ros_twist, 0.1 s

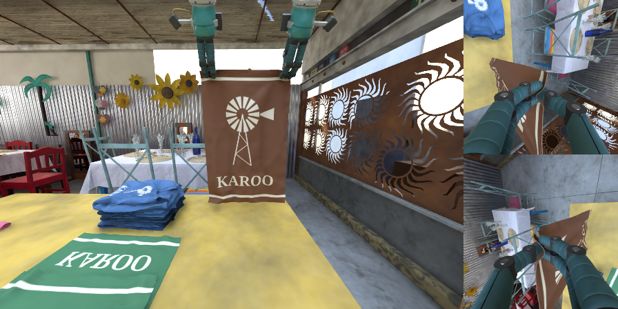R 701 -164 1261, 67 1 -74, -74 0 -67, 0, tips 0 -4 146, 12 5 147, -12 4 146. L 702 65 1264, 67 0 -74, 74 -1 67, 0, tips 0 3 145, 12 -5 147, -12 -5 148. Base. Head 0 10. Camera 201 0 1099, 98 0 -17, 0 -100 0

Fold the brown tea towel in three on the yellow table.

right_twist: {linear: {x: 0.000, y: 0.000, z: -0.010}, angular: {x: 0.00, y: 0.00, z: 0.00}}
right_gripper: {position: 0.000}
right_thumb: {thumb_x: 0.000, thumb_y: 0.000, thumb_z: 0.000}
right_index: {index_x: 0.000, index_y: 0.000, index_z: 0.000}
right_middle: {middle_x: 0.000, middle_y: 0.000, middle_z: 0.000}
left_twist: {linear: {x: 0.000, y: 0.000, z: -0.010}, angular: {x: 0.00, y: 0.00, z: 0.00}}
left_gripper: {position: 0.000}
left_thumb: {thumb_x: 0.000, thumb_y: 0.000, thumb_z: 0.000}
left_index: {index_x: 0.000, index_y: 0.000, index_z: 0.000}
left_middle: {middle_x: 0.000, middle_y: 0.000, middle_z: 0.000}
cmd_vel: {linear: {x: 0.000, y: 0.000}, angular: {z: 0.00}}
head: {pan: 0.00, tilt: 0.00}
